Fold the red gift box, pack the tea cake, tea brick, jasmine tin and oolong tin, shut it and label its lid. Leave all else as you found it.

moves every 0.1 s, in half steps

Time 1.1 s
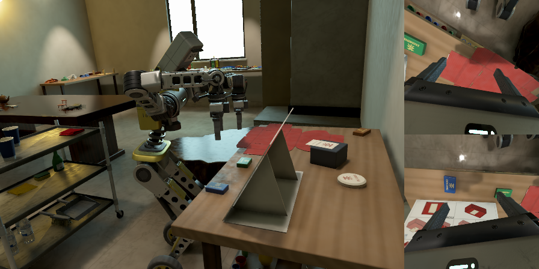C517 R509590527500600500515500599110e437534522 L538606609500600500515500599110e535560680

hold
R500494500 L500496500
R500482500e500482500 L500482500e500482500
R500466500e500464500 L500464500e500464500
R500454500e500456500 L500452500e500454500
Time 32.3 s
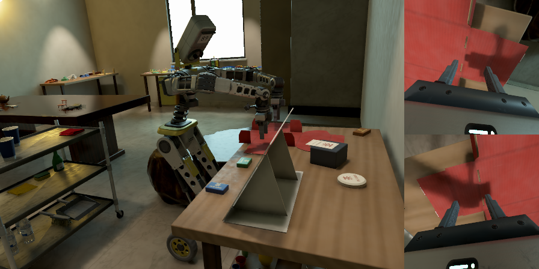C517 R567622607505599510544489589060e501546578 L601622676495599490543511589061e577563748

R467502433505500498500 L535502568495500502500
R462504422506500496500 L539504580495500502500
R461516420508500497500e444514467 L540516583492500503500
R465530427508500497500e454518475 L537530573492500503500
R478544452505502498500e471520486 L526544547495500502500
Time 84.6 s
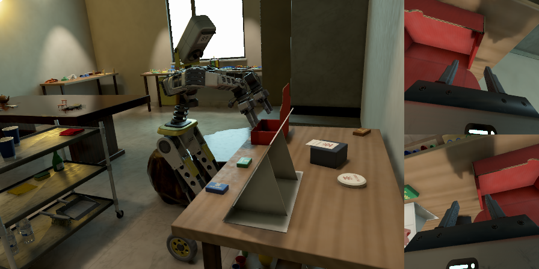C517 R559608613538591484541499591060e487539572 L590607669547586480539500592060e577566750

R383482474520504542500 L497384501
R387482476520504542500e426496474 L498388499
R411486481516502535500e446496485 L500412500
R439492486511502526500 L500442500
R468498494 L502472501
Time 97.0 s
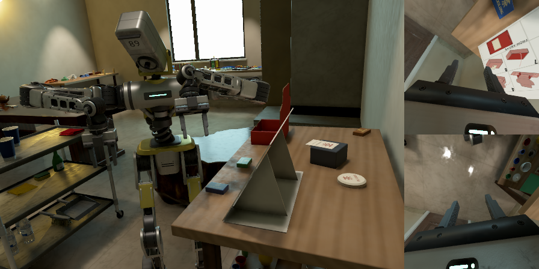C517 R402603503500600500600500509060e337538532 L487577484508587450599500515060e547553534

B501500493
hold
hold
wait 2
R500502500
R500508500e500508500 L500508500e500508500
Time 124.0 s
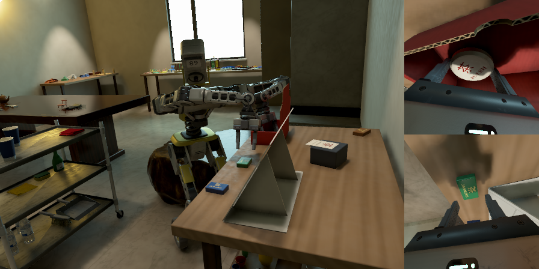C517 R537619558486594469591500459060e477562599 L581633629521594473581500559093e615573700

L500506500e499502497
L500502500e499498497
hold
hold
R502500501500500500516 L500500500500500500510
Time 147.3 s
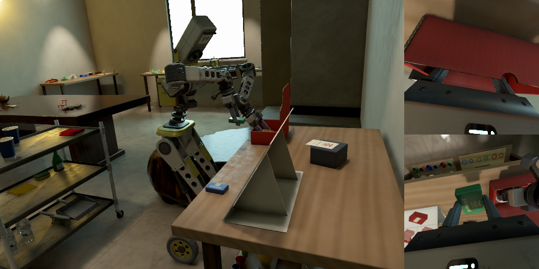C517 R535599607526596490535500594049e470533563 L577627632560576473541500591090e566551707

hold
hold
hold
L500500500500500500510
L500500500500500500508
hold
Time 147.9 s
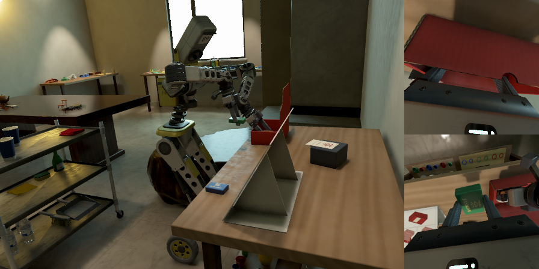C517 R535599607526596490535500594049e470533563 L577627632560576473541500591100e566551707

hold
L497492501501500503500
L489470506
L482446519501500503500
L478428539503500508500e508446538
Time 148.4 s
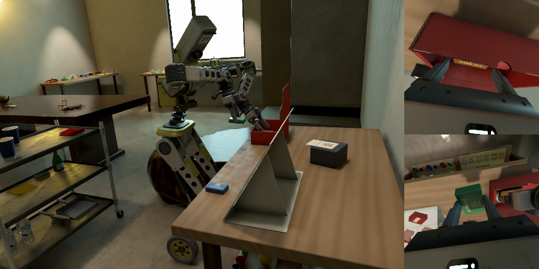C517 R535599607526596490535500594049e470533563 L575621634558577474541500591098e567547709

R508500507500494500500 L480428561505498515500e512440561
R528502526501478503500 L487450585509498521500e516454584
R550506546500458504500 L495472604511498526500e515470601
R570508563502442505500 L498484611511498530500e510480610
R578508573503434503500 L496486611513498531500
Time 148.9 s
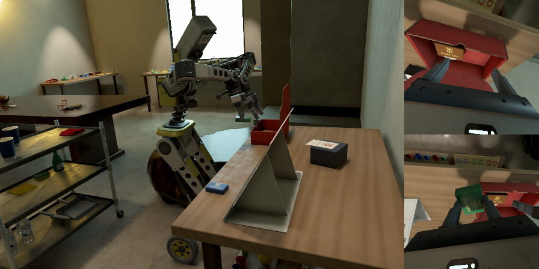C517 R545600616524597498507500600049e482530567 L572608657542589481540501592098e570536733

R583508577504430501500 L496486611514496529500
R583510577504430500500 L498488611514496529500
R583510577503430497500 L498488611511498530500
R583508577504430495500e579526551 L497488613511498530500
R583508577506430491500e574530556 L497488613514496529500
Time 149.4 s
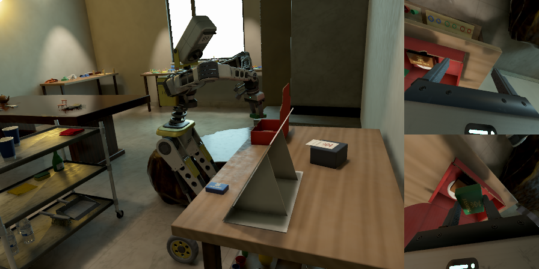C517 R568603637519597516444497583049e506535579 L572604688516598492537501593098e566536763

R583510577506430490500e569538558 L497488602513496527500
R582514574507430488500e567548564 L498492579511498522500
R570520563506442490500e555546561 L499496551507500516500
R541534536505466493500e532536539 L499498523
R516538513501486496500e515530517
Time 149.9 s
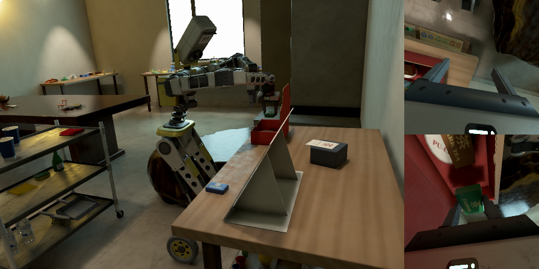C517 R586607654514594531410499543049e522546595 L571602705500600499536501593098e560539777

R503522499e502514501 L500500500
R501506498
hold
hold
R501520498
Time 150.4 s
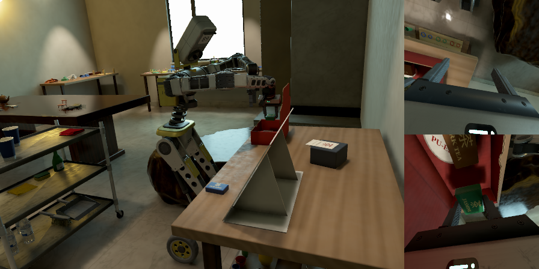C517 R587611654514594531409500541049e522548595 L571602706500600499536501593098e560538777

R503544499
R504566500
R502576501
R500572500e503532508
R500558500
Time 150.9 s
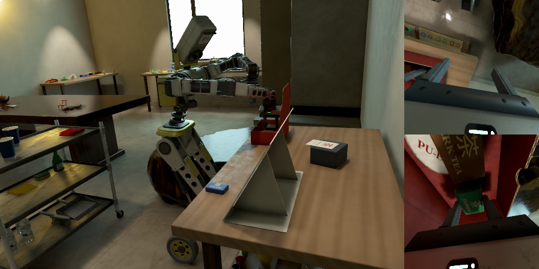C517 R588628654514594531409500541049e524557597 L571602706500600500536500593098e560538777

R500538500
R498522499
R501506498
hold
hold
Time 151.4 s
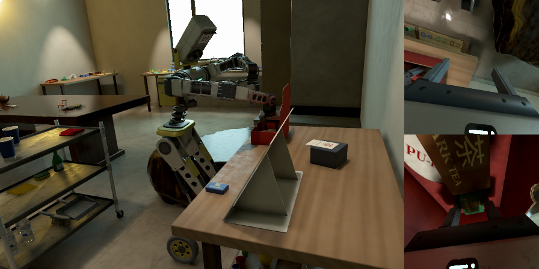C517 R588633654514594531409500541049e524560598 L571602706500600500536500593098e560538776

hold
R500500500500500500510
R500500500500500500509
hold
hold
R499484497
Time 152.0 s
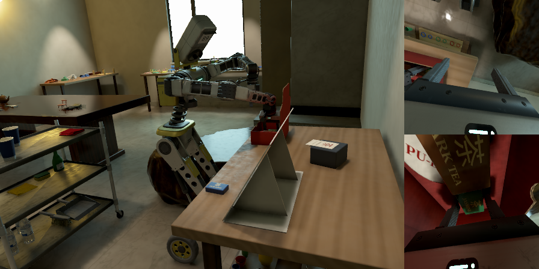C517 R588633654514594531409500541058e524560598 L571602706500600500536500593098e560538776

R497456492
R492426484
R486404475499504502500e479442468
R477402456500510504500e468440457
R464418434500518506500e455450445
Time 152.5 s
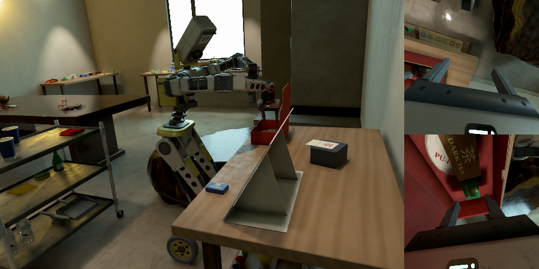C517 R586616650514594530410500543058e519549590 L571603706500600499536501593098e560539777

R455438415498524510500e443462438
R449452406497526512500e438468440
R446462403499528513500e433474443
R445470400497530512500e430478448
R444480400497532512500e425488450
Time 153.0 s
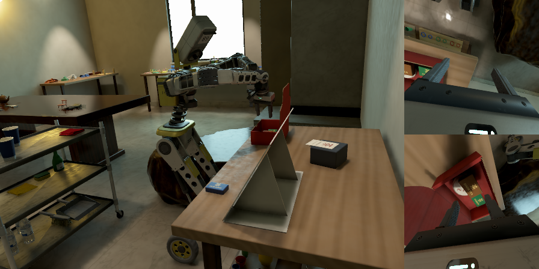C517 R571600623512596525425492565058e501540574 L571602706500600499536501593098e560538777

R442488397496532509500e424498454
R442494397496532509500e421500460
R442500397496532509500e423500467
R444500398496532509500
R442500397496532509500
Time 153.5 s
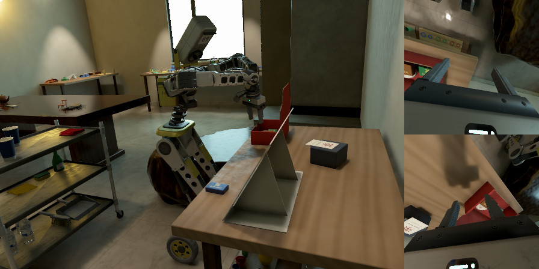C517 R555599595511598519449489585058e480540564 L571602706500600499536501593098e560539777

R443502395496532509500
R443502395494532509500
R442500397495532507500e439508491
R442500397497532507500e442506494
R444500398496532509500
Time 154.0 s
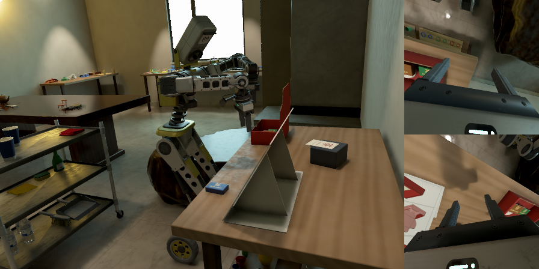C517 R539599566509599513478489597058e462544560 L571602706500600499536501593098e560538777

R444500398496532509500
R442500397494532509500
R442500397494532509500
R444506398495532507500
R444516398495532507500
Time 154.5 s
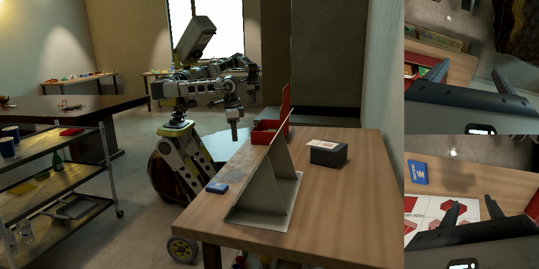C517 R523599538505600508509492599058e453547560 L571602706500600499536501593098e560538777

R445528400495532507500
R446538403493530506500e502500501
R448546405494530504500
R449548406494530504500
R456562417494526504500
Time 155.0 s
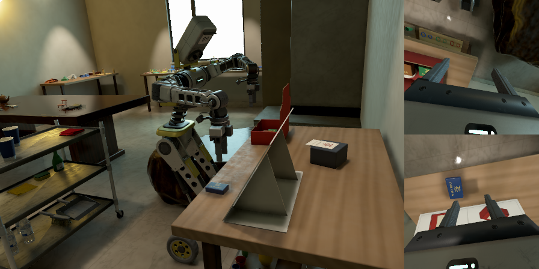C517 R509608514501600503536496593058e455549560 L571602706500600499536501593098e560539777

R468580435495520502500
R479584457496514500500
R492570482
R499546497
R502520501
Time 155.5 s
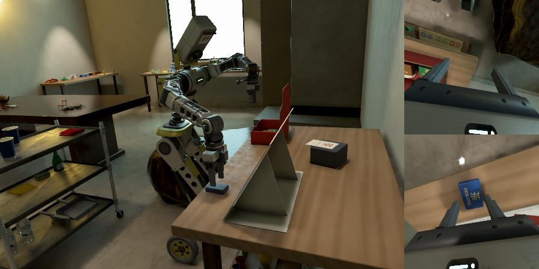C517 R502628502500600500548500588058e463555559 L571602706500600499536501593098e560539777

hold
hold
hold
R500500500500500500518
hold
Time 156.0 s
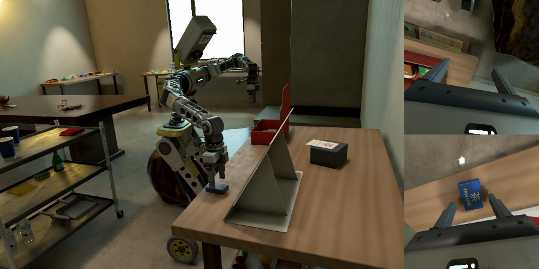C517 R503629502500600500548500588075e463556559 L571602706500600500536501593098e560539777

hold
hold
R499504502
R497510501500504500500
R496518500500506500500
R497526501
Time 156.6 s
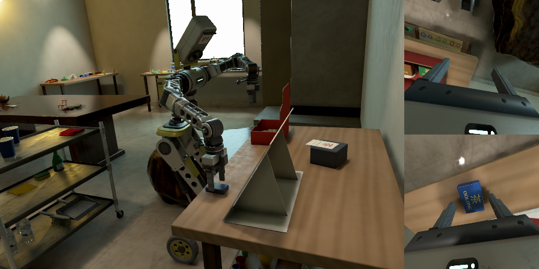C517 R502632502500600500550500587076e463556559 L571602706500600500536500593098e560539777

R500526500
R500520500
R500512500
hold
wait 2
R500500500500500500469
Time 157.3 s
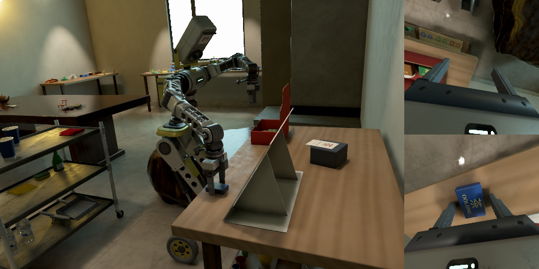C517 R502635502500600500550500587076e464558560 L571602706500600500536500593098e560539777

hold
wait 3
R500500500500500500495
hold
hold
R501470503
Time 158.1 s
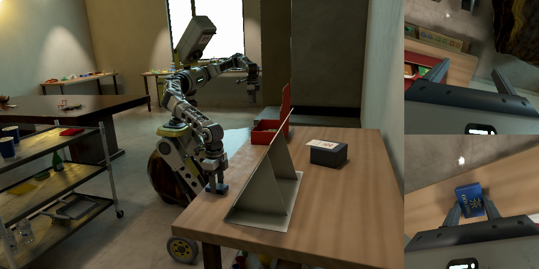C517 R502635502500600500550500586049e464558560 L571602706500600500536500593098e560539777

R503442508e477468497 Le501500498
R517430533
R535436564502498501500
R548456584
R554478595500498500500
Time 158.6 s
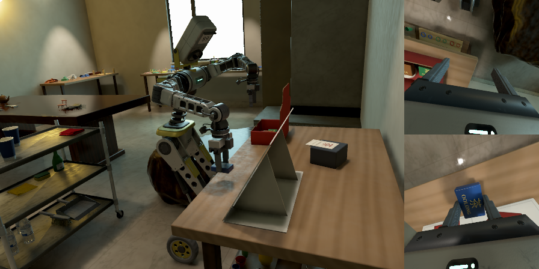C517 R510620517500600500549500587049e455551559 L571602706500600500536500593098e560539776

R556488600500498500500
R556490602
R556490602502498501500e517486500
R558490603
R556488602501498498500
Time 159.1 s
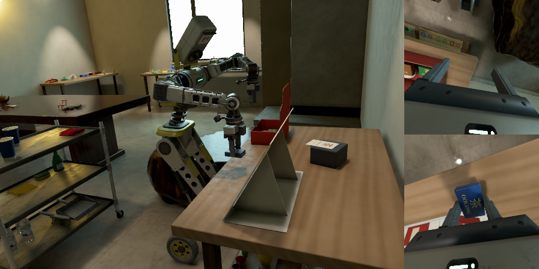C517 R526617544500600499548501588049e456549560 L571602706500600500536500593098e560539777

R556490602
R556490600502498501500
R556490600502496501500e558478506
R556490600
R556488600
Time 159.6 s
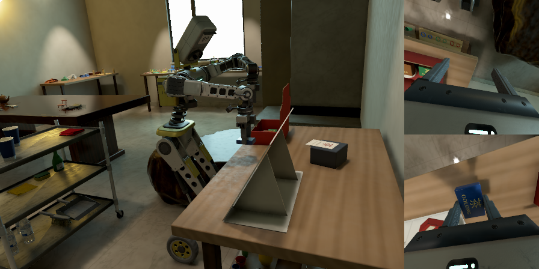C517 R542614572500600500546500589049e470545561 L571602706500600500536500593098e560539777

R556490600500498500500
R556490600e578484525
R556490602501498498500e580480532
R556488600501498498500e581482539
R555488600502498501500e578490542
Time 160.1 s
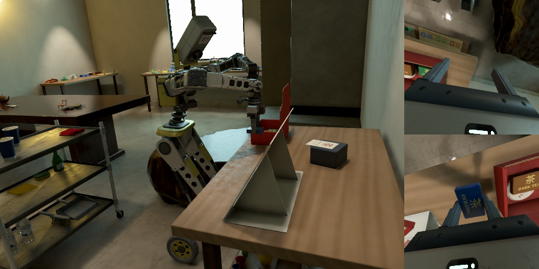C517 R557611600500600499544501590049e492540568 L571602706500600500536500593098e560539776

R556490600502498501500e580490552
R556490600500498500500
R556488600501496498500
R556490600
R556490600e568502577
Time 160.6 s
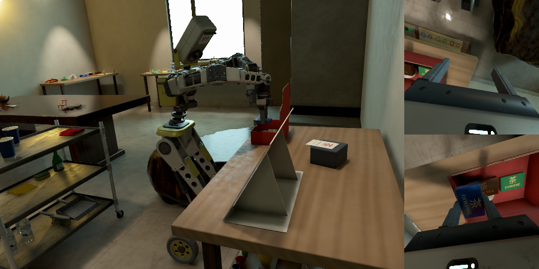C517 R573609627500600500542500591049e513539585 L571602706500600500536500593098e560539776

R556490600500498500500e562498586
R556490600e558502592
R555492600501498498500
R551498592
R534518561
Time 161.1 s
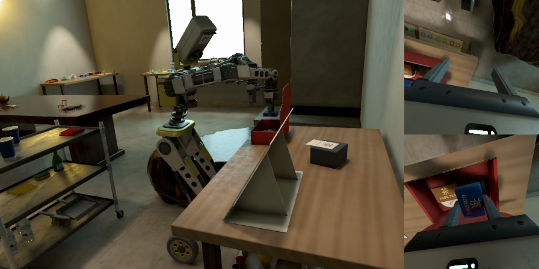C517 R586607652500600500541500591049e528541610 L571602706500600500536500593098e560539776

R514536525498498499500
R505528504
hold
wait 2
R501500498
hold
